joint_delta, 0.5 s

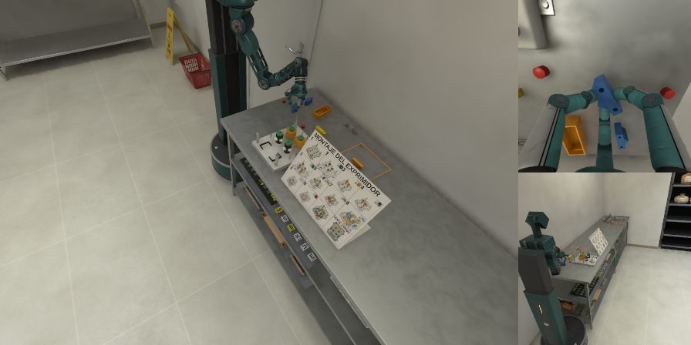R joints -28 24 114 -35 -110 -142, 469 141 60, 0 1 -100, -86 50 0, 21, tips 0 -18 152, 20 12 152, -13 7 152. Torso joints 645. Base. Camera 1376 -753 1005, -50 36 -79, 54 84 3

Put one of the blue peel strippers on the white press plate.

R659569442495492488485t500504498i494496497m506497497 B500500500
